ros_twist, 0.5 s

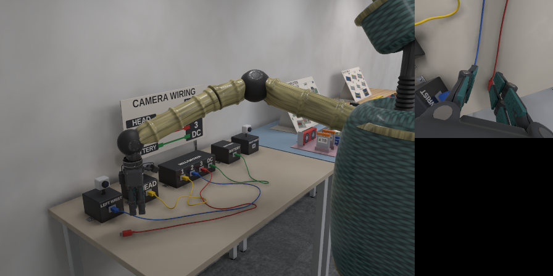R 764 292 907, -1 0 -100, -75 66 1, 36. Base. Camera -122 969 1485, 61 -73 -30, -77 -63 -3

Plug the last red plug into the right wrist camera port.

twist: {linear: {x: -0.003, y: 0.067, z: -0.052}, angular: {x: 0.00, y: 0.01, z: 0.09}}
gripper: {position: 0.036}
cmd_vel: {linear: {x: 0.000, y: 0.000}, angular: {z: 0.000}}
